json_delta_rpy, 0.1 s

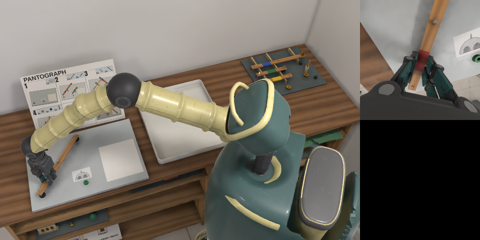R 874 65 56, 0 0 -100, -100 -3 0, 21. Base. Camera 68 665 1497, 21 -59 -78, -94 -35 1

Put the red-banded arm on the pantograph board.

{"arm": {"position": {"x": -0.2, "y": -0.4, "z": -3.5}, "grip": 0.09}}
